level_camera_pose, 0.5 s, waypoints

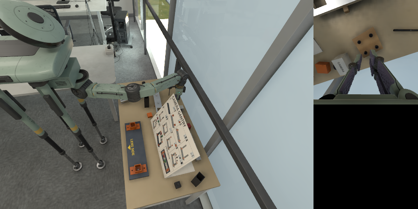R 200 888 826, 0 100 0, 15 -1 99, 21. Base. Camera 939, 3 76 65, 100 -4 0
R550722457500600500515499599021 B500500500

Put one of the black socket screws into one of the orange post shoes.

R550726456500600501515499599000
